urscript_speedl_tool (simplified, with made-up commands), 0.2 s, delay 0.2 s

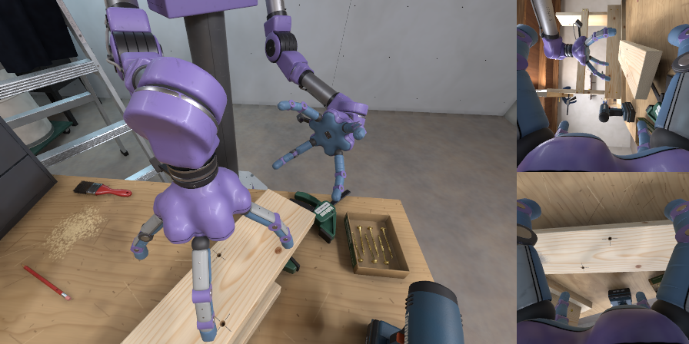R -78 393 205, 2 100 -6, 100 -2 7, 195, tips 0 -128 167, 127 0 167, 0 127 167, -128 0 167. L 119 371 441, -62 -5 -78, -58 71 41, 195, tips 0 131 164, 131 0 165, 0 -130 165, -131 0 165. Camera 1281, 0 70 72, 100 1 0

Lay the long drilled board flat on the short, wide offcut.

right: speedl(in_tool([0.011, -0.006, -0.022, 0.00, 0.00, 0.00]), a=5)
right: rq_move(0)
right: set_thumb([0.000, 0.000, 0.000])
right: set_index([0.000, 0.000, 0.000])
right: set_middle([0.000, 0.000, 0.000])
right: set_ring([0.000, 0.000, 0.000])
left: speedl(in_tool([0.009, -0.001, -0.021, 0.00, 0.00, 0.00]), a=5)
left: rq_move(0)
left: set_thumb([0.000, 0.000, 0.000])
left: set_index([0.000, 0.000, 0.000])
left: set_middle([0.000, 0.000, 0.000])
left: set_ring([0.000, 0.000, 0.000])
